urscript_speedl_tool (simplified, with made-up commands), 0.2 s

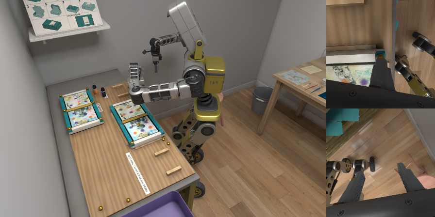R -62 812 1477, 0 100 0, -6 0 100, 66. L -190 863 1209, 0 100 0, 98 1 21, 0. Base. Camera 944, -1 63 77, 100 1 0

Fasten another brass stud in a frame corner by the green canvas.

right: speedl(in_tool([0.000, 0.000, 0.000, 0.00, 0.00, 0.00]), a=5)
right: rq_move(102)
left: speedl(in_tool([-0.059, -0.015, -0.136, -0.01, -0.02, -0.22]), a=5)
left: rq_move(255)
set_base([0.000, 0.000, 0.00])
